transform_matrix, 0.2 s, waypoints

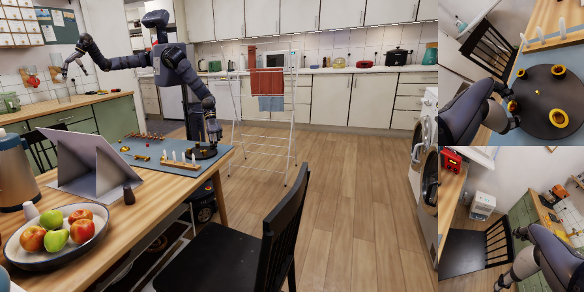R 607 -60 1187, 0 0 -100, 100 0 0, 96, tips 15 -12 123, 21 106 124, 4 106 125, -13 107 122, -28 104 102. L 100 643 799, 0 -1 -100, -30 -96 0, 33, tips 15 -23 124, 24 -70 125, 6 -71 125, -9 -40 65, -21 -39 59. Base. Camera 719 1753 1270, -48 -80 -35, -84 53 -7
right matrix: 0.000 1.000 0.000 0.607 1.000 0.000 -0.001 -0.060 -0.001 0.000 -1.000 1.187; gripper: 0.096; thumb: 0.015 -0.012 0.123; index: 0.021 0.106 0.124; middle: 0.004 0.106 0.125; ring: -0.013 0.107 0.122; little: -0.028 0.104 0.102
left matrix: 0.955 -0.295 0.003 0.100 -0.295 -0.955 -0.005 0.643 0.004 0.004 -1.000 0.799; gripper: 0.033; thumb: 0.015 -0.023 0.124; index: 0.024 -0.070 0.125; middle: 0.006 -0.071 0.125; ring: -0.009 -0.040 0.065; little: -0.021 -0.039 0.059
base: 0.000 0.000 0.000

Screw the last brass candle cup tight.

right matrix: 0.000 1.000 -0.001 0.608 1.000 0.000 0.000 -0.059 0.000 -0.001 -1.000 1.187
left matrix: 0.973 0.230 -0.003 0.100 0.230 -0.973 -0.005 0.644 -0.005 0.004 -1.000 0.799; middle: 0.006 -0.072 0.125; ring: -0.010 -0.040 0.066
